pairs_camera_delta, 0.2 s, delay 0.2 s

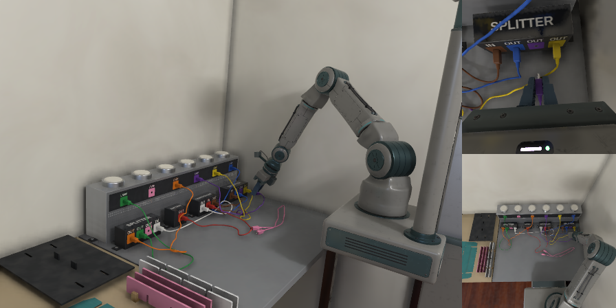R 106 166 1685, -45 77 44, 55 -14 82, 12. Camera 573, 8 -97 -22

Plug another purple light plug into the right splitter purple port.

position x=-33 y=+2 z=+22 rotation rx=+0.6 ry=-0.2 rz=+0.9 grip=-12
